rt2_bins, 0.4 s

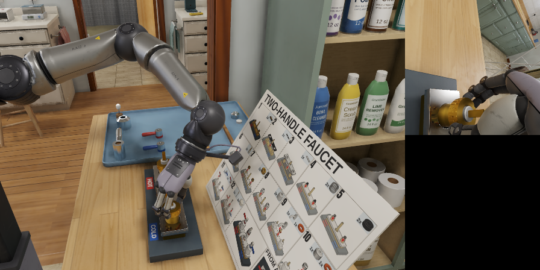R -198 -481 967, 14 15 -98, -69 73 1, 30, tips 13 18 104, 20 60 105, 5 61 105, -9 36 46. Base. Camera -715 -450 1438, 85 -16 -50, -19 -98 -1

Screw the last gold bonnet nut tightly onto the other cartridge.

0 125 129 128 121 134 127 200 127 113 131 129 136 130 128 137 131 128 128 128 128 128 128
